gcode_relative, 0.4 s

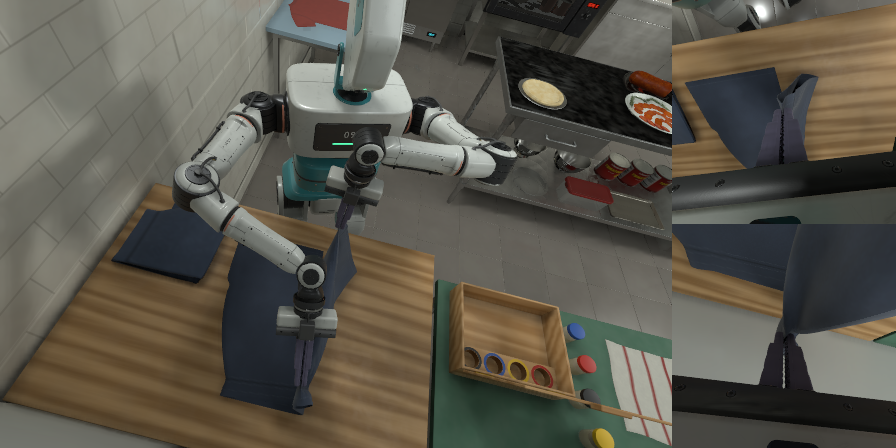R 688 -178 990, 70 -12 -70, 17 99 0, 4. L 337 -41 1092, 8 -8 -99, 37 93 -4, 2. Base. Camera 786 -232 1805, -52 21 -83, 15 98 15

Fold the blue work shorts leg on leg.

T1 G91 G1 X-3.9 Y-11.3 Z-0.4 A0.0 B0.0 C0.0 S1.5
T2 G91 G1 X-8.3 Y-19.2 Z-0.3 A0.2 B0.0 C0.5 S0.0
